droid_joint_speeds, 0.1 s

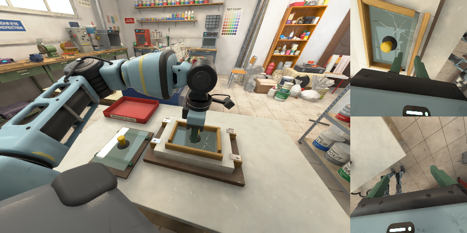R joints 4 123 38 112 121 -87 38, 428 -350 197, 0 0 -100, 0 -100 0, 110. L joints 135 39 -94 108 104 -92 -2, 475 163 128, 1 0 -100, -94 -34 -1, 32. Torso joints 386. Base. Camera 193 50 425, 66 46 -59, 57 -82 0

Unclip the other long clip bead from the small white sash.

[0.02, -0.02, 0.00, 0.02, -0.01, -0.01, 0.00, 0.00, -0.13, -0.15, 0.02, -0.84, -0.14, -0.11, -0.67, 0.71, 0.000, 0.000, 0.000, 0.00]
